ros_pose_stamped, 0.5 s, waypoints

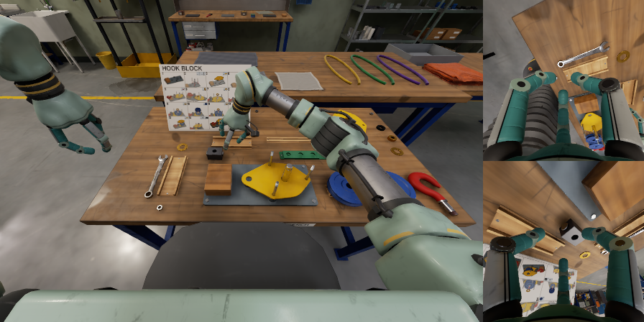R 581 52 924, 3 30 -95, -25 92 28, 65, tips 0 -41 147, 35 20 146, -35 20 147. L 418 395 1053, 0 -1 -100, 99 17 0, 28, tips 0 22 146, 19 -11 147, -19 -11 146. Base. Head 0 50. Camera 103 3 1366, 64 0 -77, 0 -100 0
right_pose: {position: {x: 0.5815, y: 0.0517, z: 0.9236}, orientation: {x: -0.124, y: 0.980, z: 0.149, w: 0.033}}
right_gripper: {position: 0.0652}
right_thumb: {thumb_x: 0.0000, thumb_y: -0.0407, thumb_z: 0.1465}
right_index: {index_x: 0.0351, index_y: 0.0202, index_z: 0.1465}
right_middle: {middle_x: -0.0351, middle_y: 0.0202, middle_z: 0.1467}
left_pose: {position: {x: 0.4183, y: 0.3949, z: 1.0533}, orientation: {x: 0.644, y: 0.765, z: -0.004, w: 0.003}}
left_gripper: {position: 0.0279}
left_thumb: {thumb_x: 0.0000, thumb_y: 0.0221, thumb_z: 0.1464}
left_index: {index_x: 0.0190, index_y: -0.0112, index_z: 0.1468}
left_middle: {middle_x: -0.0185, middle_y: -0.0111, middle_z: 0.1464}
base: {forward: 0.0000, left: 0.0000, turn_left: 0.000}
head: {pan: 0.002, tilt: 0.871}

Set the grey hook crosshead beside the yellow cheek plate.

right_pose: {position: {x: 0.5818, y: 0.0731, z: 0.8961}, orientation: {x: 0.012, y: 0.986, z: 0.166, w: 0.002}}
right_gripper: {position: 0.0657}
right_thumb: {thumb_x: 0.0000, thumb_y: -0.0406, thumb_z: 0.1465}
right_index: {index_x: 0.0360, index_y: 0.0206, index_z: 0.1464}
right_middle: {middle_x: -0.0358, middle_y: 0.0200, middle_z: 0.1466}
left_pose: {position: {x: 0.4153, y: 0.4101, z: 1.0540}, orientation: {x: 0.644, y: 0.765, z: -0.001, w: 0.000}}
left_gripper: {position: 0.0276}
left_thumb: {thumb_x: 0.0000, thumb_y: 0.0222, thumb_z: 0.1464}
left_index: {index_x: 0.0188, index_y: -0.0112, index_z: 0.1468}
left_middle: {middle_x: -0.0189, middle_y: -0.0104, middle_z: 0.1465}
base: {forward: 0.0000, left: 0.0001, turn_left: 0.000}
